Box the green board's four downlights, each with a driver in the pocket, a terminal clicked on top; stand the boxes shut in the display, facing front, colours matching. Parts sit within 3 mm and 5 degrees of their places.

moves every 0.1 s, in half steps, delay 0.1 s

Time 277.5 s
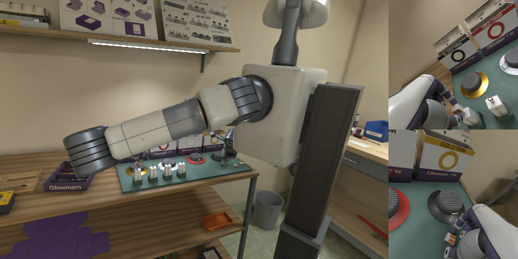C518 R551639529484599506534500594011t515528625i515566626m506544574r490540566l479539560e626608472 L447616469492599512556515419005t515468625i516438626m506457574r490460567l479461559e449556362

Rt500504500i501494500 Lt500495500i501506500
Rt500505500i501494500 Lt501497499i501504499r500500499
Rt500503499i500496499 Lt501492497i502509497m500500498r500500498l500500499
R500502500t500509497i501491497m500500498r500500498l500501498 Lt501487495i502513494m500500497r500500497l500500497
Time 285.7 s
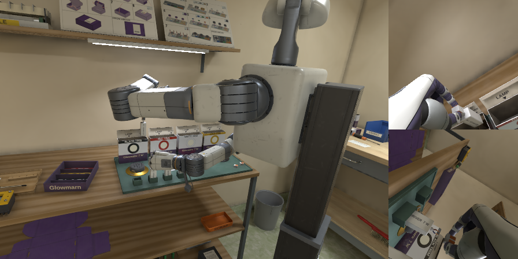C518 R464614474458516589409501458004t515533624i516560626m507545563r490543556l478542551e562596501 L440580531493599513547515413000t514464624i516443625m507455563r490458556l478458551e451541420

hold
hold
hold
R497502503497498501500 L498508506494498498500
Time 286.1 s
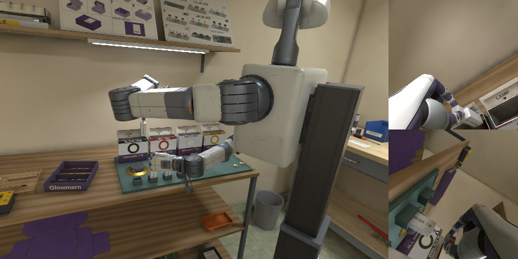C518 R464615474458517589409501458004t515533624i516560626m507545563r490543556l478542551e562596501 L440581531493599513547515413000t514464624i516443625m507455563r490458556l478458551e451541421

R494508504496498500500 L499514508491498496500
R496512505 L501520509
R498514504497500501500 L500522504
R500512500 L504520502
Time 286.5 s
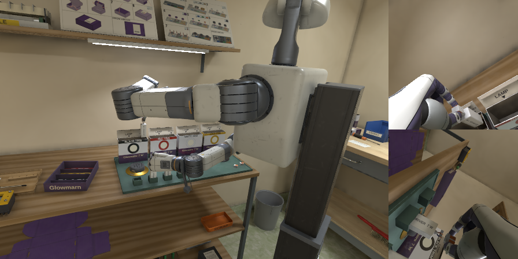C518 R464616475458519589410500457004t515533624i516560626m507545563r490543556l478542551e562596502 L440583532494599509548510413000t514464624i516443625m507455563r490458556l478458551e453541423

R500510500 L506516500
R500508500 L506518502e501502503
R500504500 L504526502
L499546502
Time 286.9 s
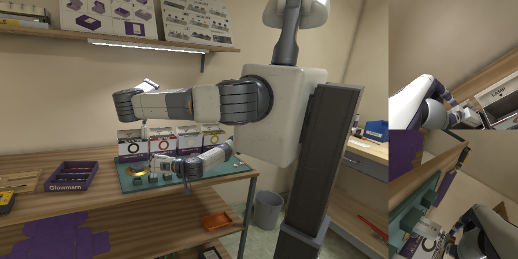C518 R464618475457519589410499457004t515533624i516560626m507545563r490543556l478542551e563597501 L441587533494599509548510413000t514464624i516443625m507455563r490458556l478458551e453542424

L498568499
L496582498
Ri503484494 L499582497
L500562500
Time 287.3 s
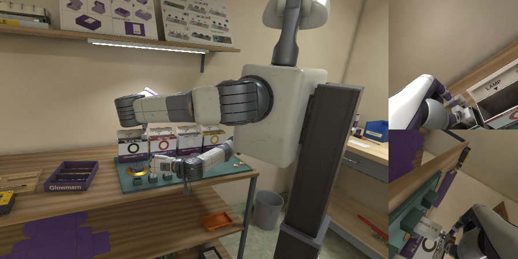C518 R464618475458519589410499457004t515533624i516560626m507545563r490543556l478542551e563597501 L441598533494599509548510413000t514464624i516443625m507455563r490458556l478458551e455548424

Rt502514496 L500538500
L500516500
hold
hold
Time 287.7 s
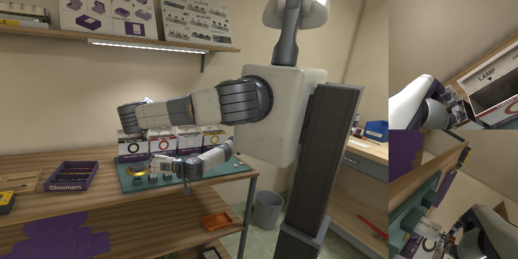C518 R464618475458519589410499457005t516533624i516559626m507545563r490543556l478542551e563597501 L440608533494599509548510413000t514464624i516443625m507455563r490458556l478458551e457553424

hold
Rt501508498i501493498 Lt501493498i501507498
R500498500t500501500i500499500 L500498500t500501500i500501500
Rt500498500i500502500 Lt500502500i500498500
Rt500496500i500504500 L500494500t500504500i500496500
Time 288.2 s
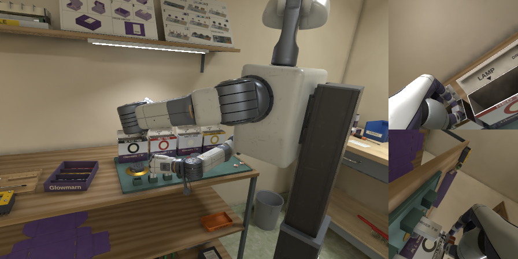C518 R464618475458519589410499457006t516532625i516560626m507545563r490543556l478542551e563597501 L441608533494599509548510413002t514465624i516442626m507455563r490458556l478458551e457553424

Rt500491499i499509499m500500502r500499502l500499501 L501482498e494484500
R502498496t500493500m500499506r501496503l501498505 L503468493m500500501
R513492477t500496500m500499504r500499505l500499503 L506462481500498500500m500502504r500502503l501502503
R530484458496504498500m500500506r500499503l501499505 L505464465m500501507r500502506l500502505
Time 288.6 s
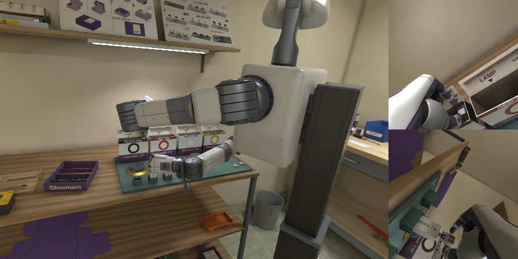C518 R464618475458519589410499457017t515524624i515568625m507545565r490541557l478541553e563597501 L441604532494599509548511413007t514469624i516438626m507455563r490458556l478458551e455550423

R559474472485518494500t500501500m500500503r500501505l501499504e513516477 L508468449500498500500m499499505r500501505l500501504
R582466505474534489500 L511476435500496500500t501500500m499500503r500500503l500500502
R591468541466544488500m499500502r500501503l500499502 L513488425m500500502r500500502l500500502
R588474559461548489500r500500502 L514502422500496500500m500500502r500500502
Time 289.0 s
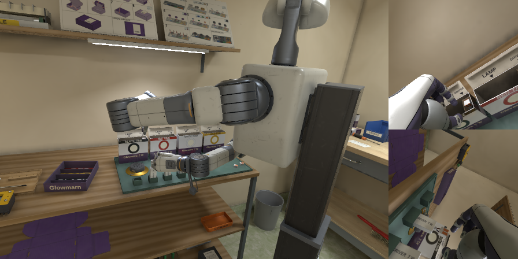C518 R474613470468528590406499467018t515524625i515570625m507544570r490541563l479539558e565600498 L442598523494599509550511414007t514469624i516438626m506456569r490460562l478460556e450548415

R581480567460550492500m500500502l500500501 L512510418500494500500m500500502r500500502
R578484568458550496500m500500502e540516497 L510512416500494500500m500500502r500500502l501500502
R575490565459550501500r500499501e541514499 L512510416501494498500m500500502r500500502e486502423
R575494565458550502500m500500502e544514498 L513510415501496498500m500500502r500500502e488500422
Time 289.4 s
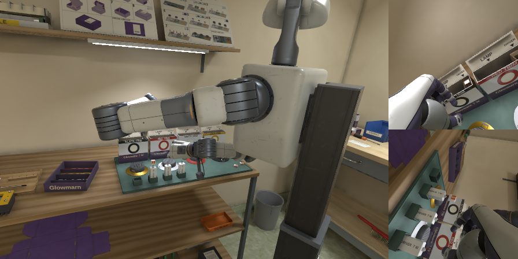C518 R491610482498553585400499498018t515524625i515570625m506544573r490541565l478539559e574604496 L445599508493599510553512416007t515469624i516438626m506457572r490460564l478460558e446550400

R573498564459550505500 L515510415500494500500l500500501e493500422
R573502564460550508500 L512510416500494500500
R571504563462548513500 L512510418500494500500
R571506563464548515500 L512510418502496501500
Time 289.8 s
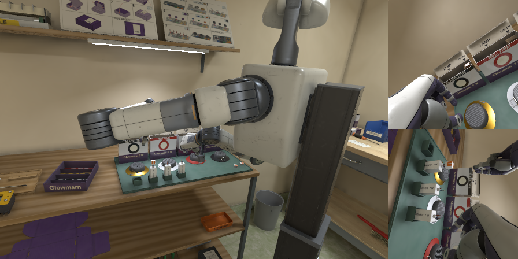C518 R507610493520575563405499531018t515524625i515570625m506544574r490540566l479539559e584606496 L447601491493599510556512418007t515469624i516438626m506457574r490460566l478461559e445551384

R573506564464548520500e574518465 L513510415500496500500
R574508562466548521500e576518451 L514510417500494500500
R577510561469548524500e579518433 L512508423
R578512564472550527500e579510439 L511510429500496500500
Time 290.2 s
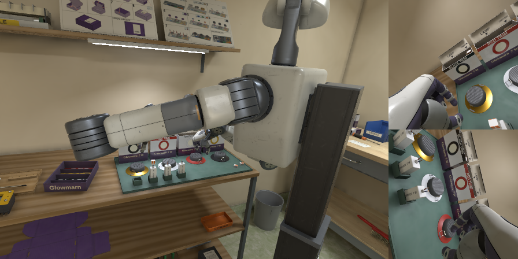C518 R521612504525590535420500560018t515524625i515570625m506544574r490540566l479539559e598610490 L449603475492599511559513420007t515469624i516438626m506457574r490460566l478461559e446551369

R580518565473550530500 L508508438
R581522565476548531500 L507508445500498500500
R586530565478548534500 L506506453500498500500
R588534566481546536500 L508504460
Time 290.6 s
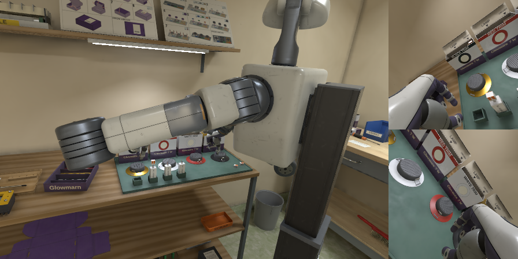C518 R536616515513599509444500583018t515524625i515570625m506544574r490540566l479539559e614610479 L451604462492599511560514421007t515469624i516438626m506457574r490460566l478461559e449549357

R590536567486546535500 L504502474
R587536563489542532500
R575532554492532525500
R558526543496520516500
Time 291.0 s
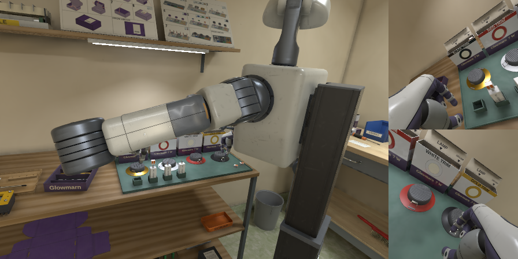C518 R553623527491600497471500596018t515524625i515570625m506544574r490540566l479539559e632606468 L452605456491599511561514422007t515469624i516438626m506457574r490460566l478461559e450548351

R533514524500510506500
R513506510
hold
hold
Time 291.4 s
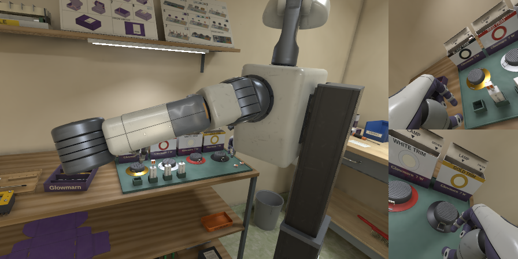C518 R560626533483598496480500598018t515524625i515570625m506544574r490540566l479539559e638603463 L452605456491599511561514422007t515469624i516438626m506457574r490460566l478461559e450548351

hold
B500500495
B500500481
B500500463
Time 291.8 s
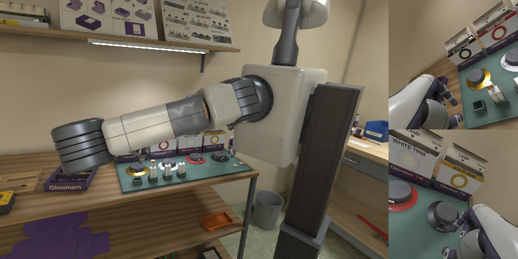C518 R561626533483599497481500598018t515524625i515570625m506544574r490540566l479539559e638603463 L452605457492599511560514421007t515469624i516438626m506457574r490460566l478461559e450548352

B501499452
B501499450
B501500460
B500500478
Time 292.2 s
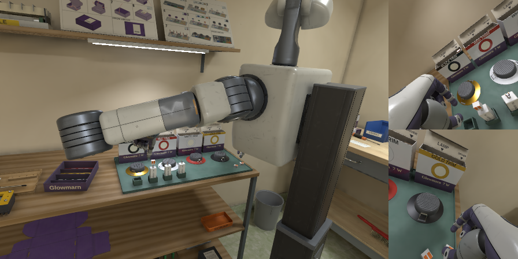C518 R576626534483599499493500600018t515524625i515570625m506544574r490540566l479539559e644603455 L458605472493599512550514415007t515469624i516438626m506457574r490460566l478461559e443548368

hold
hold
hold
hold
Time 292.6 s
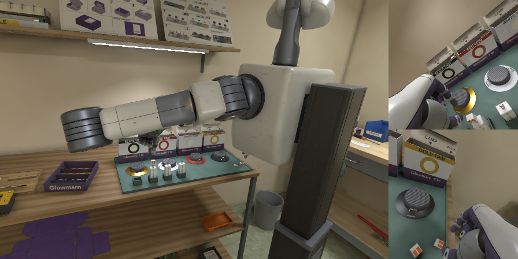C518 R580626534483599500497500600018t515524625i515570625m506544574r490540566l479539559e646603453 L460605477493599512547514413007t515469624i516438626m506457574r490460566l478461559e441548374

hold
hold
hold
R493530497 L510524497500506500500t500503500i499497500
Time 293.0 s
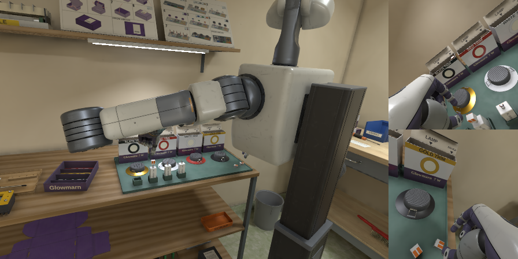C518 R580626534483599500497500600018t515524625i515570625m506544574r490540566l479539559e645603453 L460605477493599512547514413007t515469624i516438626m506457574r490460566l478461559e441548373

R488558497 L517548496500512500500
R488572497 L515560495500512500500
R494556500 L505550498
R498534499 L501530498
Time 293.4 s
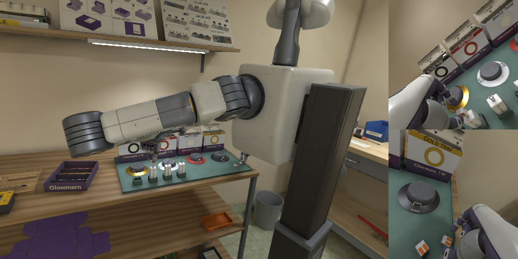C518 R578636534483599499497500600018t515524625i515570625m506544574r490540566l479539559e644603450 L463613476494599512541514410011t515472624i515435626m506456574r490460566l478461559e442551373

hold
hold
hold
Rt500505500i500496500 Lt500494500i501506500
hold
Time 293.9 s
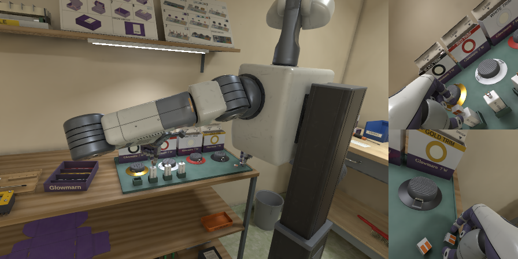C518 R578639534483599500497500600018t515524625i515570625m506544574r490540566l479539559e644603449 L463616476494599513541514410011t515472624i515435626m506456574r490460566l478461559e443552373

Rt500505500i500496500 Li501507500
Rt500505500i500496500 Lt500496500i501507500
Ri500496500 Lt500496500i501507500
Rt499504500i500496500 Lt500496499i500505498
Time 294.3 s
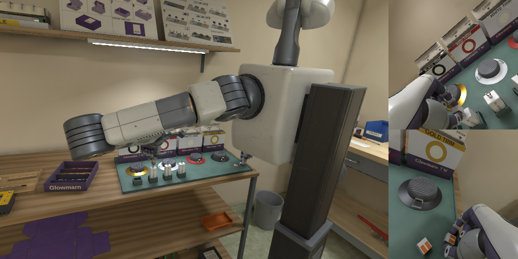C518 R578639534483599500497500600009t516530625i515565625m506544574r490540566l479539559e644603449 L463615476494599513541514410003t515467625i516442626m506456574r490460566l478461559e443552373

Rt499505500i500496500 Lt501491497i501509496m500500498r500500498l501500498
Ri500498500 Lt501485494i502514493m500500497r500500497
Rt501504499i501496499m500500499 Lm500500497r500500497l501500497
Rt502509497i502490497m500500497r500500497l500500498 Lt502485495i503515495m500500497r500500497
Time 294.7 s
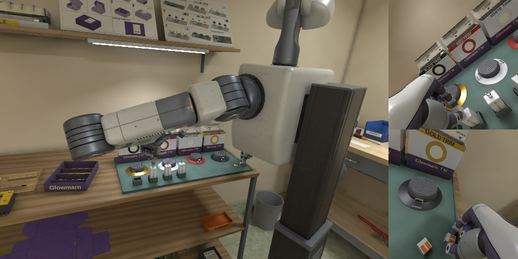C518 R578639534483599500497500600005t515534625i515563626m506544574r490540566l479539559e644603449 L463615476494599513541514410001t515466624i516444626m506456572r490460564l479461558e443552373

Rt502513495i502486495l501500497 Lm500500497r500500497l500500498
Rm500500497r500500497 Lm500500497r500500497l500500498
R500490500t501514495i502486495m500500497r500500497l501501497 L500500500500496500500
R500472500i502486496m500500497r500500497 L502500501500490500500i501515494m500500497r500500497l500499498
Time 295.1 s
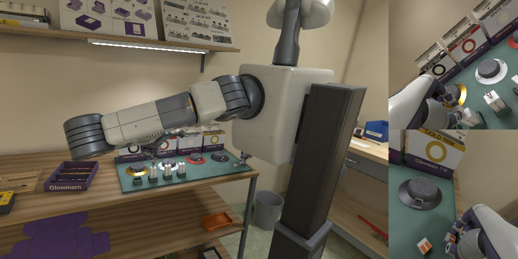C518 R578639534483599500497500600003t516534624i515561625m506544571r490540563l479539557e644603449 L463615476494599513541514410000t515465624i517444626m506456568r490460561l479460555e443552373

R486454492500492494500m500500497r500500497l500500498 L502502501500488500500
R460448477502478484500m500500497r500500497l500500498 L500508500m500500497r500499498l500499498
R430450461504464474500e472520558 L498512499500496500500
R411462449507456466500m500500497r500501498l500501498e456524566 L498510499m500499498r500499498l500499498
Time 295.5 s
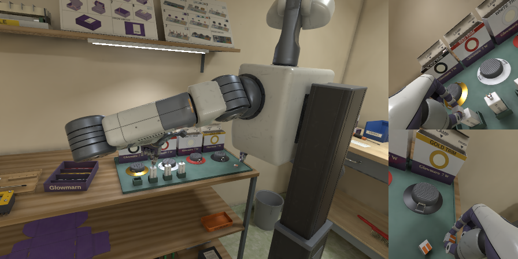C518 R576632532487599499491500600003t515535624i515561625m507544568r491540559l479540554e643604452 L463616476493599512547514413000t515465624i516444626m506456565r490460558l479459553e443554374

R402472443511452463500
R403478441514450460500m500500497r499501498l500501498
R413480448514452465500 Lm500500499r499498499
R429484456514460471500
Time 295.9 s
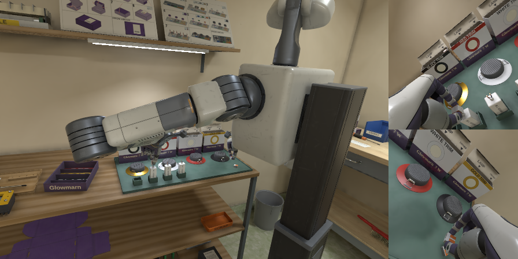C518 R559625522511599506461499592003t515535624i515561625m507544565r490541557l479541552e633609464 L463616476493599513547514413001t515465624i516444626m507455564r491459556l478458551e443554374

R454490470509472482500m500501499r500502499l500501500
hold
R493498495501496498500
hold
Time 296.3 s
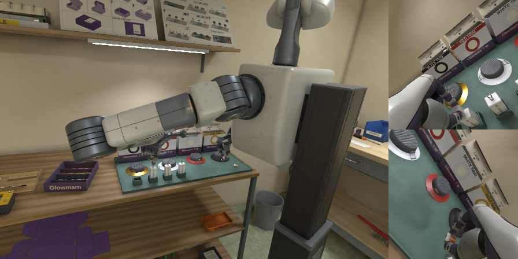C518 R549623516523596517443500582004t515535624i515561625m507545563r490543556l478542551e625611469 L463616476493599513547514413001t515465624i516444626m507455563r490457556l478458551e443554374

hold
R499500502
hold
L499512497t504476491i505524489m500500501r500500501l500500501
L499518497t505465483i507535480
L499524497498498499500t506463481i508536478
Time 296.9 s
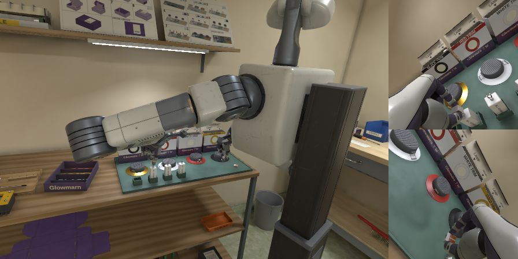C518 R549623516523596516443500582004t515535624i515561625m507545563r490543556l478542551e625611469 L463616476493599513547515413000t515465624i516444626m507455563r490457556l478458551e443554374

L497530497i508537477m500500499r500499499l501500499
R497502501 L497534497498498499500
L497536497t505465481
L497536497496498498500
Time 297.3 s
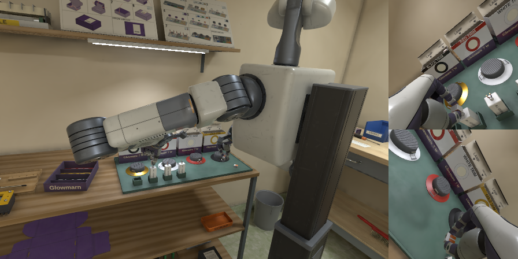C518 R549622516523596517443499582004t515535624i515561625m507545563r490543556l478542551e625611469 L463617477492599514548516414000t515463623i516443626m507455563r490457556l478458551e443555374

hold
L497528497
L497516497
L497508497496502498500
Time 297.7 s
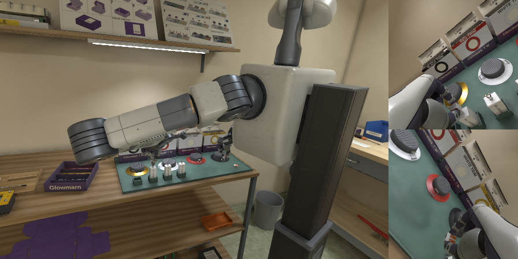C518 R550623516523596517443499582004t515535624i515561625m507545563r490543556l478542551e625611469 L463617476492599514548516414000t514460622i516441626m507455563r490457556l478458551e444555375

L498504499
L498502499
L498502499498502499500e497490503
hold
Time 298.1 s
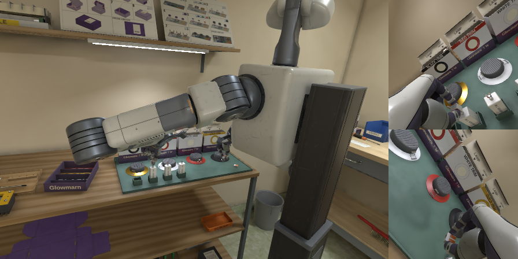C518 R549623516523596516443500582004t515535624i515561625m507545563r490543556l478542551e625611469 L463617476493599513548515413000t514461622i516441626m507455563r490457556l478458551e443555374

hold
hold
L501502498t504475489i506532485
L501500498t501491497i501511496
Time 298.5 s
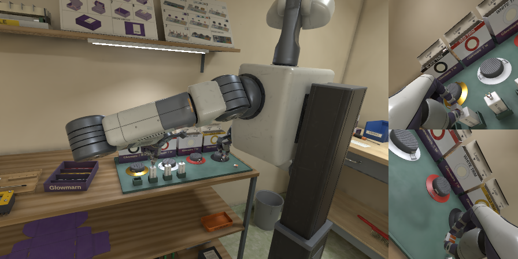C518 R549623516523596516443500582004t515535624i515561625m507545563r490543556l478542551e625610469 L463617476493599513547514413000t514461622i516441626m507455563r490457556l478458551e443554375

L500496500t500501500i500499500
L500492500t500502500i500496500
Lt500504500i500495500
L500496500
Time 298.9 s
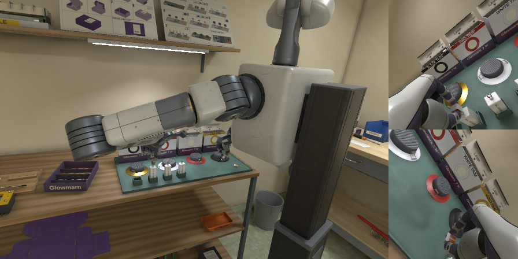C518 R549623516523596516443500582004t515535624i515561625m507545563r490543556l478542551e625610469 L463616476493599512547514413002t514464623i516438626m507455563r490457556l478458551e443553375

Lm500500501r500501501l500500501
Lt501502500i500500499m500501505r500502504l500501504
Lt501502501i500501499m500501504r500501503l501503504
Lt501499501i500508499m500501510r500502509l501502508
